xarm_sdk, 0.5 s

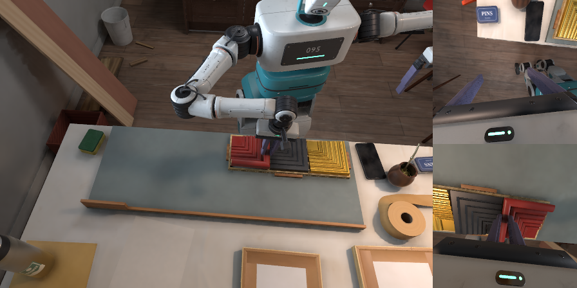R 380 -184 74, -6 -4 -100, -24 -97 6, 19. L 292 365 212, 0 0 -100, 0 -100 0, 128. Base. Camera 871 -448 975, -52 8 -85, 17 99 -1
right.set_servo_cartesian([380.1, -184.4, 74.0, 176.7, 2.7, -14.3])
right.set_gripper_position(127)
left.set_servo_cartesian([291.7, 364.7, 211.8, -180.0, 0.0, 0.0])
left.set_gripper_position(850)
base.move(0.0, 0.0, 0.0)

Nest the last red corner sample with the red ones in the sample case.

right.set_servo_cartesian([378.4, -186.3, 62.1, 176.8, 2.8, -14.4])
right.set_gripper_position(75)
left.set_servo_cartesian([291.3, 364.6, 211.8, -180.0, 0.0, 0.0])
